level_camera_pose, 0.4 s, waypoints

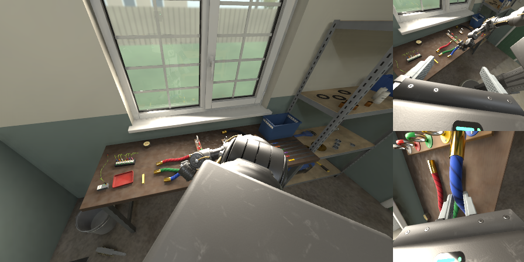R -62 750 492, -8 82 57, 35 56 -75, 23. L -461 292 117, 60 49 63, 74 -5 -67, 110. Camera 834, 0 64 76, 100 0 0
R485687373492582557535556425023 L385573279560549563574495433110

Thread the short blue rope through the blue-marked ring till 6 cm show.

R494689373498581558539554426000
